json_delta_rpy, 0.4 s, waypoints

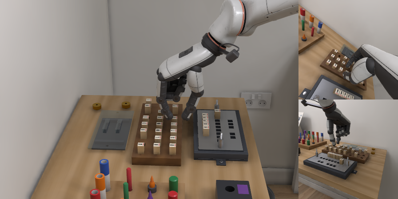R 430 -381 93, 2 -2 -100, 92 -38 3, 7, tips 21 46 176, 23 87 178, 8 62 106, -14 57 93, -31 55 85. Base. Camera 781 586 642, -25 -86 -44, -96 28 -2

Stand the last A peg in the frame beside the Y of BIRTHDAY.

{"arm": {"position": {"x": 103.0, "y": 41.6, "z": -9.0}, "rotation": {"roll": -0.5, "pitch": -1.6, "yaw": 0.3}, "grip": 0.06, "thumb": {"thumb_x": 0.1, "thumb_y": -0.1, "thumb_z": 0.0}, "index": {"index_x": -0.2, "index_y": 0.1, "index_z": 0.0}, "middle": {"middle_x": -0.2, "middle_y": -0.1, "middle_z": -0.2}, "ring": {"ring_x": 0.2, "ring_y": 0.3, "ring_z": 0.3}, "little": {"little_x": 0.9, "little_y": -0.1, "little_z": 0.3}}, "base": {"forward": -0.2, "left": 0.0, "turn_left": 0.0}}
